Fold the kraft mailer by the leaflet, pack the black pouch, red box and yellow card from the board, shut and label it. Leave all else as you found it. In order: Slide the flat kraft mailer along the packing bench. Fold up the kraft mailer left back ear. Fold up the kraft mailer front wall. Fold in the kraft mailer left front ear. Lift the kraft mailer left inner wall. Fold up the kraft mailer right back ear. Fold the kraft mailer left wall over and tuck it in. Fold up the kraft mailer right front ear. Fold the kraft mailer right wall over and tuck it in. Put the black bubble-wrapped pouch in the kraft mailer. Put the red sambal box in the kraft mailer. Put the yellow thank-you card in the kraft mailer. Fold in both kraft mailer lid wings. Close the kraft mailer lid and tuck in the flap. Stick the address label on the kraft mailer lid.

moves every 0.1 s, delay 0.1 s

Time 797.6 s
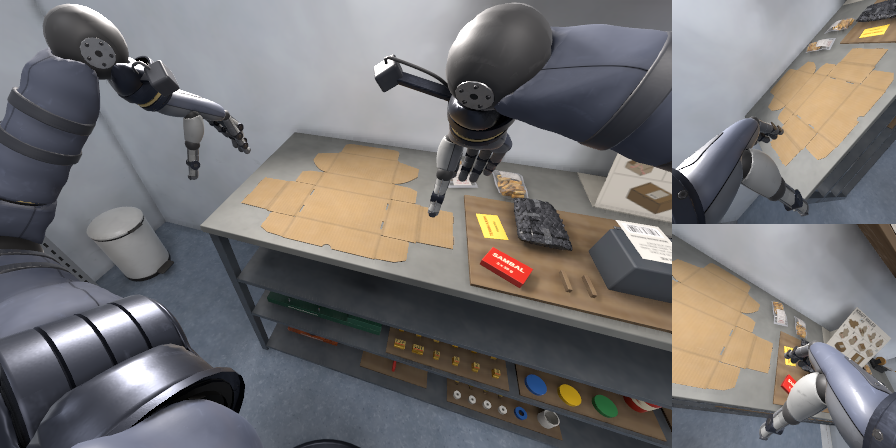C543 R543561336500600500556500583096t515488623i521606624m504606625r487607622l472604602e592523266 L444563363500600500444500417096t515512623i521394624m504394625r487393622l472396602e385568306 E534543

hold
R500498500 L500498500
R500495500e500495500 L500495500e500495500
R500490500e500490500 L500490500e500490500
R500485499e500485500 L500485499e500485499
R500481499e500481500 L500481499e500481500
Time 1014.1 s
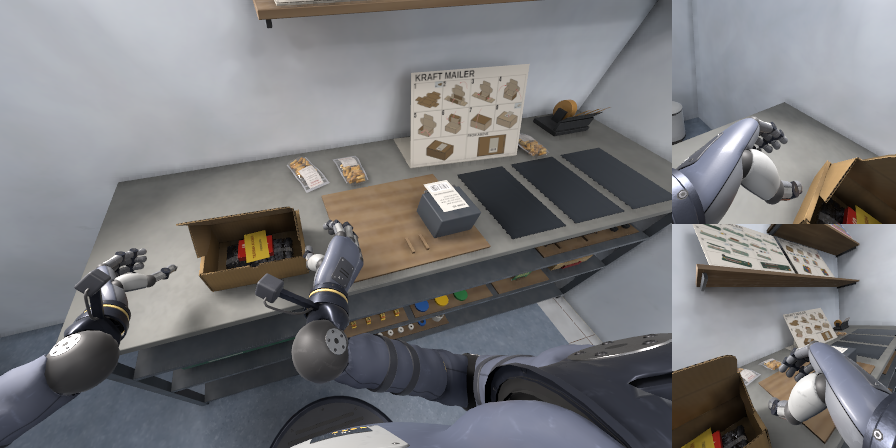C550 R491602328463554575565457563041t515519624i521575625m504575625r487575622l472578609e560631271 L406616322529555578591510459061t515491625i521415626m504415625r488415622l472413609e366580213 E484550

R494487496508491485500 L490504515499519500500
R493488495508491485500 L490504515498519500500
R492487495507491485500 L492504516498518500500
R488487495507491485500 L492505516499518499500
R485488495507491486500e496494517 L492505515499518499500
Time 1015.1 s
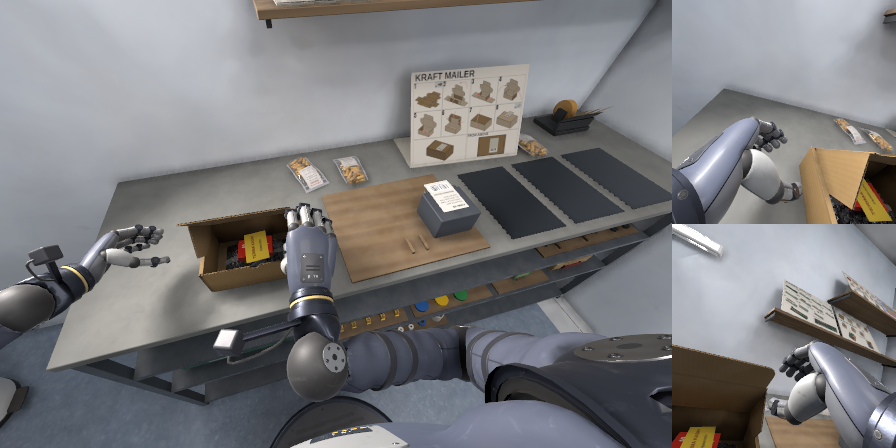C550 R478590322468553579515421559041t515519624i521575625m504575625r487575622l472578609e557628283 L400621336569557545551506414063t515492625i521414626m504414625r488414622l472412609e362565222 E484550

R464494493504495492500e469495510 L498504511499513500500
R458493492504495492500e463496506 L498505512499514501500e503485532
R453492491504494491500e459493505 L500505512498516501500e506490534
R449491489505494490500e457488509 L503505513498518500500
R447491489505493489500e456477521 L506505515498518500500
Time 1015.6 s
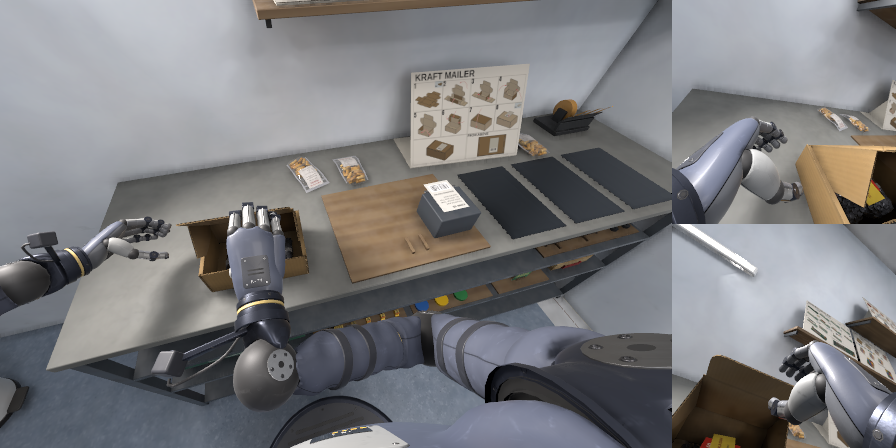C550 R458587318469552580497416554041t515519624i521575625m504575625r487575622l472578609e540624289 L400622341577558525528505404063t515492625i521414626m504414625r488414622l472412609e363555239 E484550

R454493491504494490500e462471527 L508505515498518500500
R475496495e479481517 L509504515499518500500
L510505513499518500500
R501500500500499500500 L511505513499518500500
L511504514499518500500e527520539
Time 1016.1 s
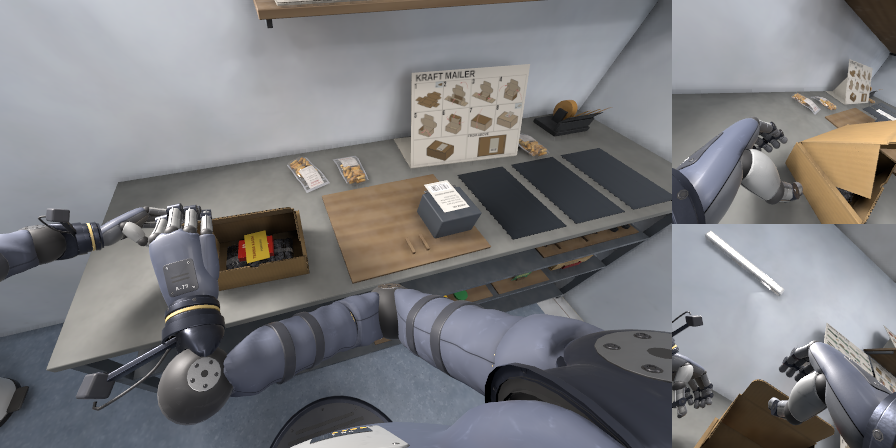C550 R440584314470551581482414548041t515519624i521575625m504575625r487575622l472578609e524615297 L404625348581558496493502400063t515492625i521414626m504414625r488414622l472412609e371557260 E484550

L510505514498517500500e531525536
R500500500 L511507513498515500500e537526537
L521510513499511500500
L530512513500506500500
L522509509500503500500
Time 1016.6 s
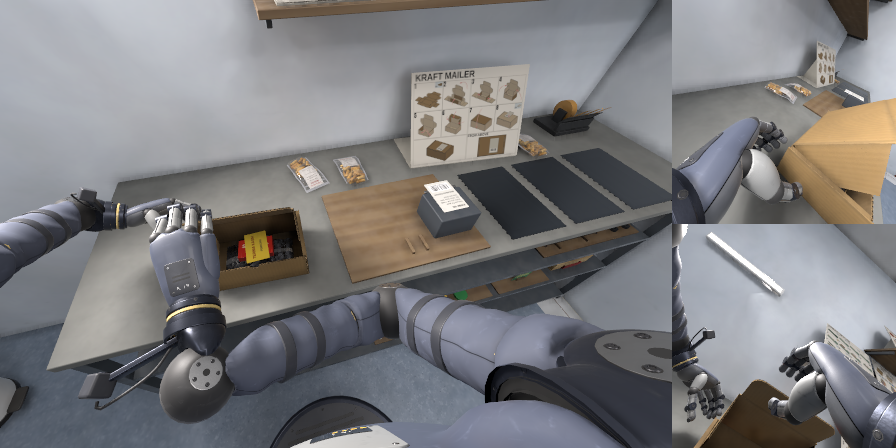C550 R440584314470551581482414548041t515519624i521575625m504575625r487575622l472578609e525615297 L411629354576557471464500407063t515492625i521414626m504414625r488414622l472412609e389570280 E484550

hold
hold
L499500500
R499501501 L500500500
R496507512e503492512 L501500497
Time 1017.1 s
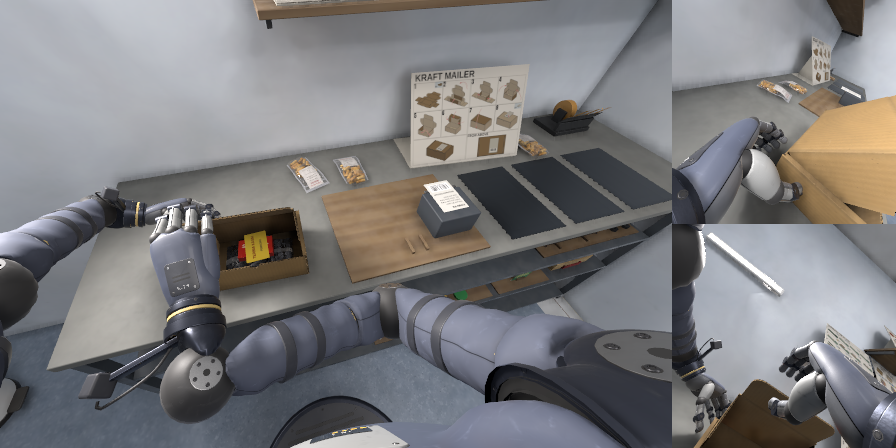C550 R440584314470551581482414548041t515519624i521575625m504575625r487575622l472578609e525615297 L417632357576557468462500408063t515492625i521414626m504414625r488414622l472412609e394573284 E484550

R492514524e506483525 L501500494
R490516527e506482525 L500500493500499500500
R491514523e505489515 L500500493
R495508513 L501499495
hold
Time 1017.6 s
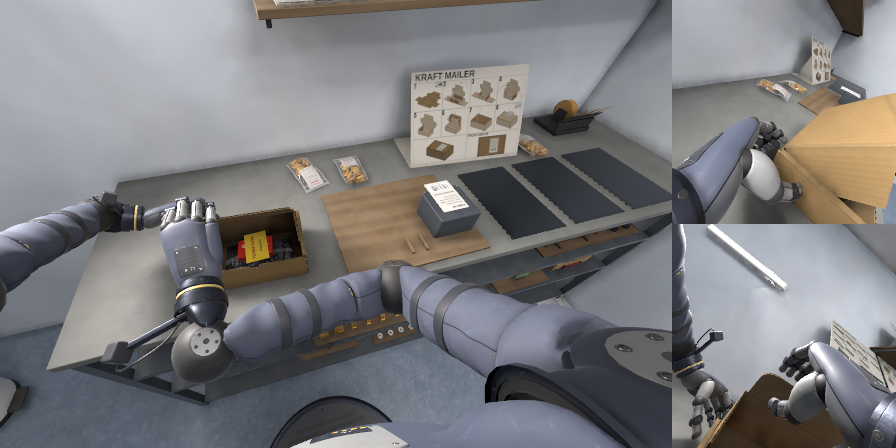C550 R436590325470551581482414547041t515519624i521575625m504575625r487575622l472578609e527608306 L417632354576557469463500407063t515492625i521414626m504414625r488414622l472412609e389569280 E484550

hold
R500500500
Rt500504500i500497500m500497500r500496500l500496500
Rt500506500i500496500m500496500r500495500l500494500
Ri500496500m500496500r500495500l500494500
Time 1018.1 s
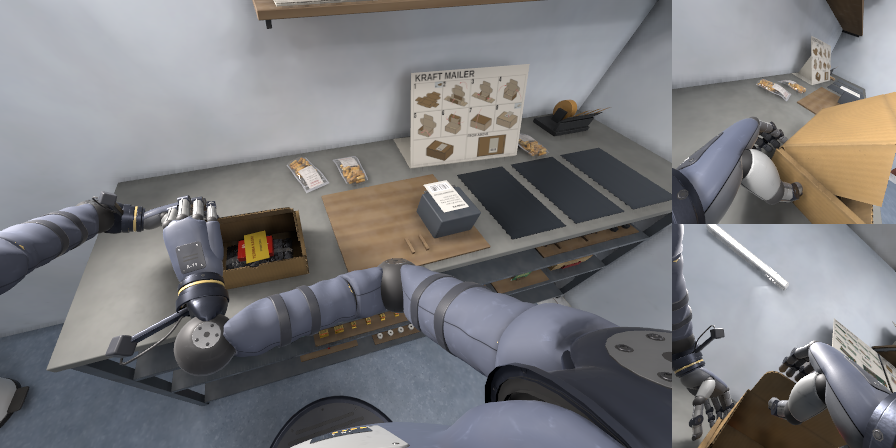C550 R435591326470551581482414548038t515521624i521574625m504574625r487573622l472575609e527608306 L417632353576557469463500407063t515492625i521414626m504414625r488414622l472412609e388569280 E484550

Rt500504500i500496500m500496500r500494500l500494500
Rt500504500i500496500m500496500r500494500l500495500
Ri500496500m500496500r500494500l500495500
Rt500504500i500496500m500496500r500494500l500495500
Rt500504500i500496500m500496500r500494500l500495500
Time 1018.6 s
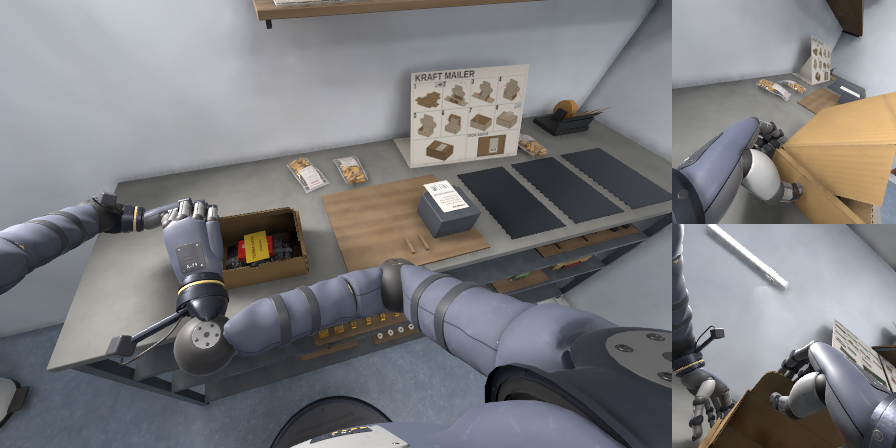C550 R435591326470551581482414548026t515527624i521568625m504568625r487565622l472567609e527608306 L417632353576557469463500407063t515492625i521414626m504414625r488414622l472412609e388569280 E484550

Rt499504500i500496500m500496500r500494500l500495500
Rt499504500i500496500m500496500r500494500l500495500
Rt500504500i500496500m500496500r500494500l500495500
Rt500504500i500496500m500496500r501499500l500495500
Rt500504500i500495500m499496500l500495500
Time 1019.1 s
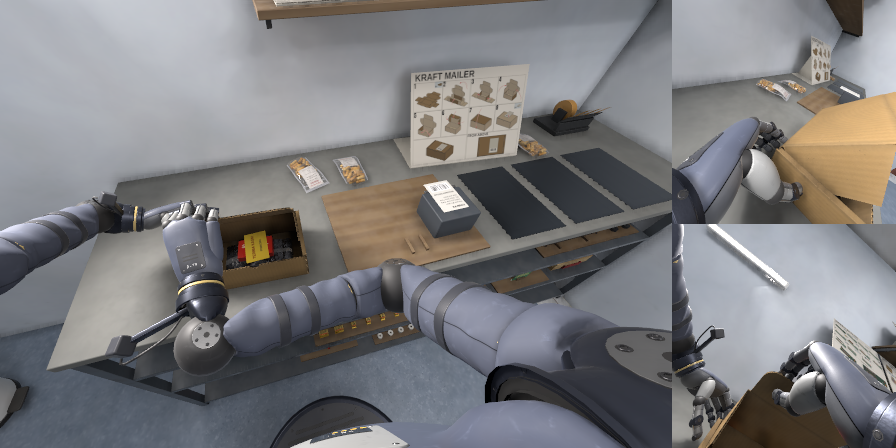C550 R435591326470551581482414548013t515533624i521561625m505561625r487556622l472559609e527608306 L417632353576557469463500407063t515492625i521414626m504414625r488414622l472412609e388569280 E484550

Rt500504500i500495500m499496500l500495500
Rt500505500i500495500m500496500l501500500
Rt500505500i500495500m500495500
Rt500505500i500499500m500495500
Rt500501499i500498499m500498500r500499499
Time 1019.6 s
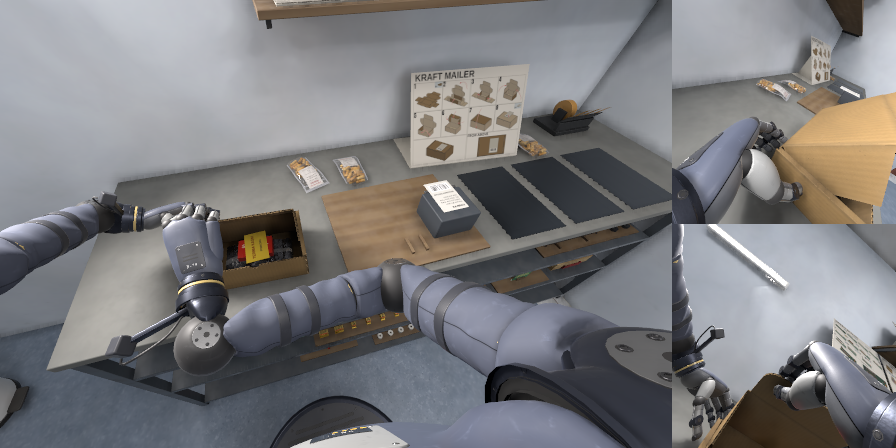C550 R435591326470551581482414548001t515539625i521556626m504555625r488556622l473556609e527608306 L417632353576557469463500407063t515492625i521414626m504414625r488414622l472412609e388569280 E484550

Rt501514495i499491497m501498498r500498499l500499500
Rt503527487i499484493m501494496r500497499
Rt505536480i498479490m501491495r500496498l500498499
Ri498479490
Ri497478490m500490495r500497499
hold
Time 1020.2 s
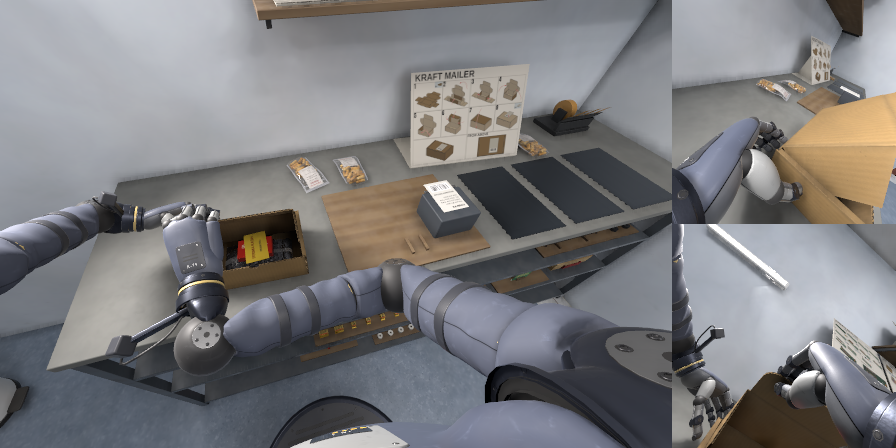C550 R435591326470551580481414548000t516543623i522555626m504554625r488554621l473555609e527608306 L417632353576557469463500407063t515492625i521414626m504414625r488414622l472412609e388569280 E484550

Rt503533482i496478489
hold
R501500499501500501500
R501506496505500502500
R502514492509500503500
R503519490511500504500
R503520490511500504500
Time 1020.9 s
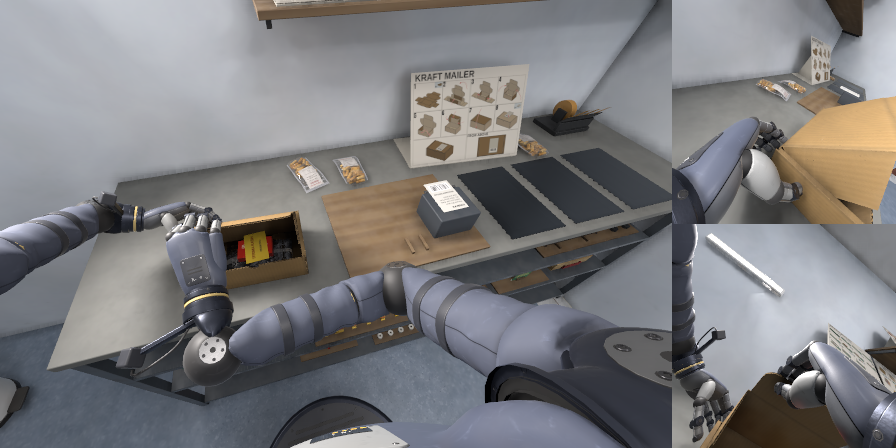C550 R435594324468542585485409539000t516542624i523555626m504554625r487554621l473555609e528610305 L417632353576557469463500407063t515492625i521414626m504414625r488414622l472412609e388569280 E484550

R502519494511500504500r501496499l501499500 Li500502500
R501518499510500504500e502502499
R500512502506500503500
R500506503 Li501506500
Li501507500
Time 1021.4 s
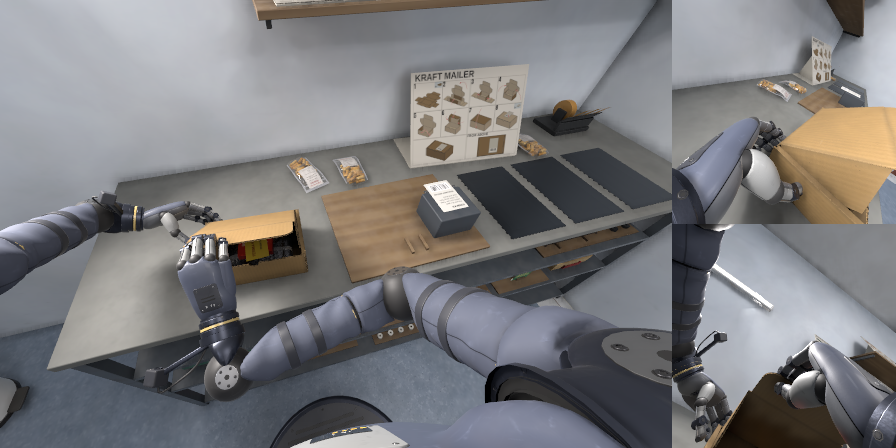C550 R436600320465525590491403523000t516543624i523554626m504554625r488554621l474556609e530612304 L417631354576558470463500407065t515492624i520410625m504414625r488414622l472412609e388569280 E484550

Li501508500
R500504504t503530484i497480490m501492496r500495498 Li501508500
R500512504505501502500t501524489i497483493m501494497r500496498l500499500 Li501509500
R500521505511501504500t501519492i498486494m501495497e501507492 Li501510500
R500526509511500505500t501515494i499488495e503511488 L501501498i501511500
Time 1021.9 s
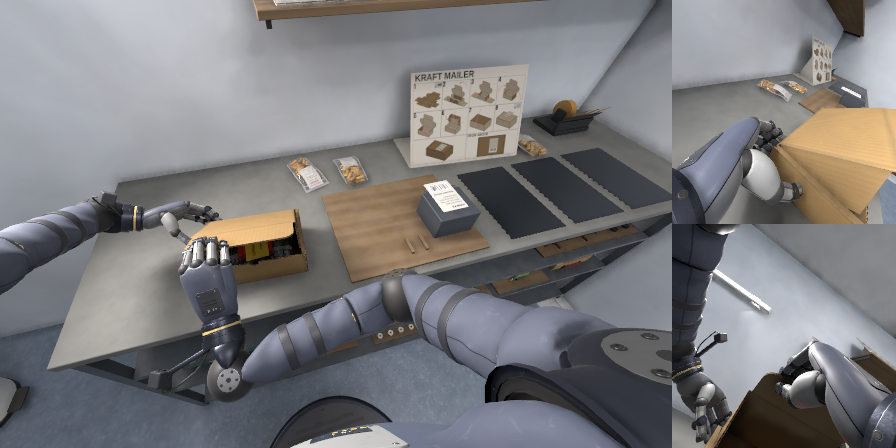C550 R436602320465519592493402518000t515543623i521555626m504554625r487554621l473556609e530612303 L417631354576558470464500407066t515492624i520409625m504413625r488414622l472412609e388569280 E484550

R499528514508500504500t500512495i499489495r501497499e502512486 Li501513500m501502500
R497528520505501502500t501512496i500490497m500496499r501498499l500499500e500510486 Li502516500
R496525523503501501500t501511496i500491497e499509487 Li502518501m501505500
R496520524t501510497r500498499e498506489 Li502519501m501505500
R497515524t501509497r500498499l500498499e497502495 Li502520500m501505500
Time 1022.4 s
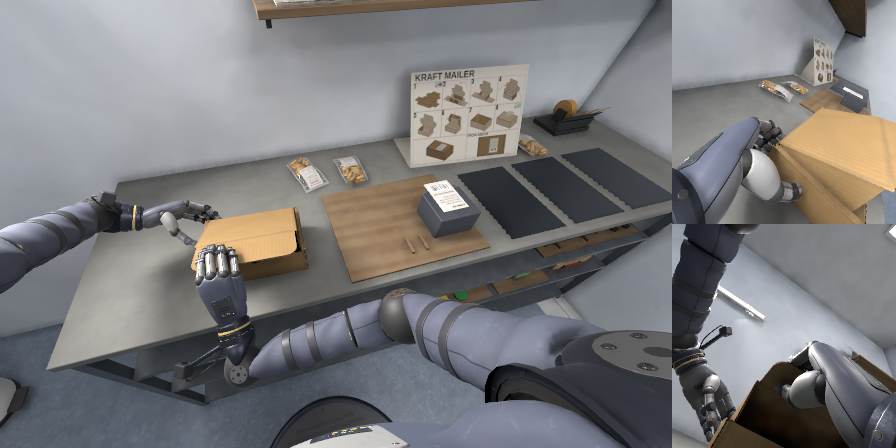C550 R435614325464505593498400504000t515543623i521556626m504556626r488556622l473557610e530618296 L416631354576558471464500407067t515492624i520409625m504413625r488414622l472412609e388569280 E484550

R498510519t501509497i499492497m500496498 Li501520500
Li501519499m500503499
Rt501509497r500499500l500499500 Lm500502499
Rt501508497 Li502520499
hold
